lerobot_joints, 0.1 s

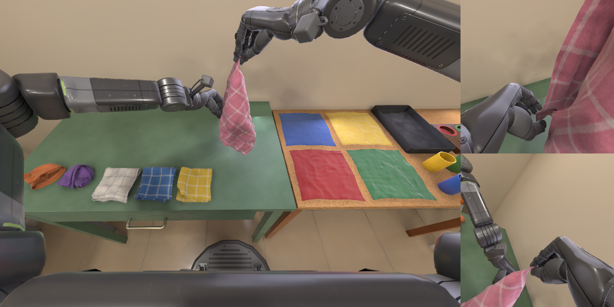R joints 110 44 -89 104 96 -34 11, 507 -27 1242, 29 41 -86, 50 71 50, 0, tips 14 43 125, 21 53 126, 4 50 125, -12 47 122, -28 49 109. L joints 103 35 -114 98 58 -26 94, 562 25 1026, 3 -56 -83, -99 8 -9, 20, tips 15 -29 124, 21 -64 125, 4 -64 126, -12 -63 122, -27 -66 110. Torso joints 333. Base. Head 0 52. Camera 75 0 1417, 60 0 -80, 0 -100 0
{"right_j1.pos": 110.5, "right_j2.pos": 44.5, "right_j3.pos": -89.1, "right_j4.pos": 103.9, "right_j5.pos": 96.4, "right_j6.pos": -34.1, "right_j7.pos": 11.3, "right_grip.pos": 0, "right_thumb_x.pos": 14.0, "right_thumb_y.pos": 42.5, "right_thumb_z.pos": 124.9, "right_index_x.pos": 21.1, "right_index_y.pos": 52.8, "right_index_z.pos": 126.3, "right_middle_x.pos": 3.5, "right_middle_y.pos": 49.7, "right_middle_z.pos": 124.8, "right_ring_x.pos": -12.4, "right_ring_y.pos": 47.3, "right_ring_z.pos": 122.1, "right_little_x.pos": -27.8, "right_little_y.pos": 49.0, "right_little_z.pos": 109.1, "left_j1.pos": 102.5, "left_j2.pos": 34.7, "left_j3.pos": -113.9, "left_j4.pos": 97.6, "left_j5.pos": 58.0, "left_j6.pos": -26.5, "left_j7.pos": 93.8, "left_grip.pos": 21, "left_thumb_x.pos": 15.2, "left_thumb_y.pos": -29.2, "left_thumb_z.pos": 124.1, "left_index_x.pos": 20.9, "left_index_y.pos": -64.2, "left_index_z.pos": 125.2, "left_middle_x.pos": 4.2, "left_middle_y.pos": -63.9, "left_middle_z.pos": 125.5, "left_ring_x.pos": -12.4, "left_ring_y.pos": -63.5, "left_ring_z.pos": 122.0, "left_little_x.pos": -27.5, "left_little_y.pos": -66.2, "left_little_z.pos": 109.5, "t1.pos": 333.3, "forward.pos": 0.0, "left.pos": 0.0, "turn_left.pos": 0.0, "pan.pos": 0.0, "tilt.pos": 51.9}

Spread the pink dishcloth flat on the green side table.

{"right_j1.pos": 110.5, "right_j2.pos": 44.5, "right_j3.pos": -89.0, "right_j4.pos": 103.8, "right_j5.pos": 96.5, "right_j6.pos": -34.2, "right_j7.pos": 11.3, "right_grip.pos": 0, "right_thumb_x.pos": 19.2, "right_thumb_y.pos": 73.6, "right_thumb_z.pos": 109.7, "right_index_x.pos": 19.5, "right_index_y.pos": 32.9, "right_index_z.pos": 117.8, "right_middle_x.pos": 4.9, "right_middle_y.pos": 42.1, "right_middle_z.pos": 121.3, "right_ring_x.pos": -12.4, "right_ring_y.pos": 47.2, "right_ring_z.pos": 122.1, "right_little_x.pos": -27.7, "right_little_y.pos": 49.9, "right_little_z.pos": 109.1, "left_j1.pos": 102.1, "left_j2.pos": 34.3, "left_j3.pos": -113.3, "left_j4.pos": 97.8, "left_j5.pos": 56.9, "left_j6.pos": -27.5, "left_j7.pos": 95.1, "left_grip.pos": 13, "left_thumb_x.pos": 15.2, "left_thumb_y.pos": -32.7, "left_thumb_z.pos": 124.1, "left_index_x.pos": 20.9, "left_index_y.pos": -60.3, "left_index_z.pos": 125.2, "left_middle_x.pos": 4.1, "left_middle_y.pos": -58.6, "left_middle_z.pos": 125.5, "left_ring_x.pos": -12.4, "left_ring_y.pos": -57.6, "left_ring_z.pos": 121.9, "left_little_x.pos": -27.5, "left_little_y.pos": -60.3, "left_little_z.pos": 109.5, "t1.pos": 332.9, "forward.pos": 0.2, "left.pos": 0.0, "turn_left.pos": 0.0, "pan.pos": -0.1, "tilt.pos": 51.9}
